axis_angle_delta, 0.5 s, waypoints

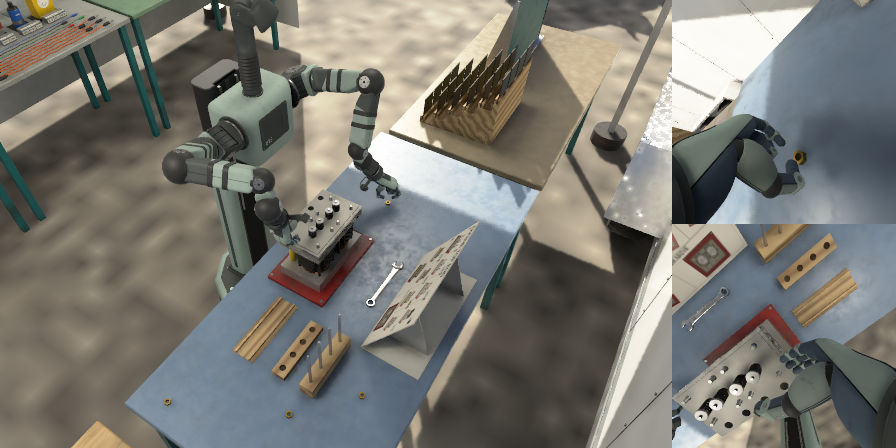R 440 -287 282, -3 87 -49, -1 -49 -87, 60, tips 12 3 105, 17 75 106, 3 76 105, -11 76 102. L 476 192 27, 0 0 -100, -84 -55 0, 14, tips 14 -21 90, 14 -58 92, 5 -36 62, -9 -34 56. Base. Camera 1120 -1076 1428, -39 55 -74, 83 56 -1

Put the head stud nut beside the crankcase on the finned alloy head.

right position: 0.0 0.0 0.0; gripper: 6.1; thumb: 0.0 -0.1 0.0; index: 0.0 0.0 0.0; middle: 0.0 0.0 0.0; ring: 0.0 0.0 0.0
left position: 0.0 0.1 -2.9; rotation: 0.02 0.03 -1.00 3.6; gripper: 1.4; thumb: 0.0 0.0 0.0; index: -0.1 0.0 0.0; middle: 0.0 0.0 -0.1; ring: 0.1 0.0 0.0
base: 0.0 0.0 0.0
